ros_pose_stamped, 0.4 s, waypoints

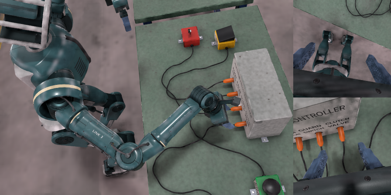R 613 -386 950, 47 -10 -87, -19 -98 1, 67. L 353 -4 1227, 0 0 -100, 0 -100 0, 110. Base. Camera 345 -785 1945, 0 51 -86, 95 -26 -16
right_pose: {position: {x: 0.6131, y: -0.3858, z: 0.9496}, orientation: {x: 0.964, y: -0.091, z: 0.248, w: 0.030}}
right_gripper: {position: 0.0666}
left_pose: {position: {x: 0.3527, y: -0.0041, z: 1.2268}, orientation: {x: 1.000, y: 0.001, z: 0.000, w: 0.001}}
left_gripper: {position: 0.1100}
base: {forward: 0.0000, left: 0.0000, turn_left: 0.000}

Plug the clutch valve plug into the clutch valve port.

right_pose: {position: {x: 0.5878, y: -0.3811, z: 0.9737}, orientation: {x: 0.965, y: -0.091, z: 0.246, w: 0.029}}
right_gripper: {position: 0.0766}
